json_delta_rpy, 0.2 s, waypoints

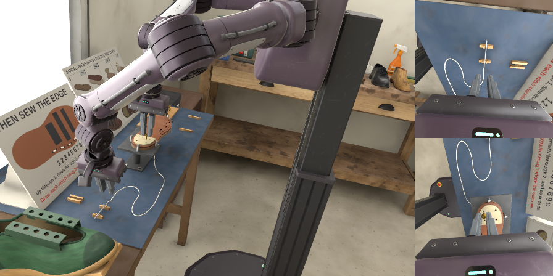R 419 107 158, 0 -1 -100, 100 -1 0, 10. L 457 297 60, 0 -34 -94, 100 -1 0, 14. Base. Camera 109 1043 646, 12 -89 -44, -97 -20 14

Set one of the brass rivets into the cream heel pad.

{"right": {"position": {"x": -1.3, "y": -0.3, "z": -8.3}, "rotation": {"roll": 0.2, "pitch": 0.0, "yaw": 0.0}, "grip": 0.00}, "left": {"position": {"x": 0.0, "y": 0.1, "z": -0.1}, "rotation": {"roll": 1.0, "pitch": 0.1, "yaw": 0.0}}, "base": {"forward": -0.1, "left": 0.2, "turn_left": 0.0}}
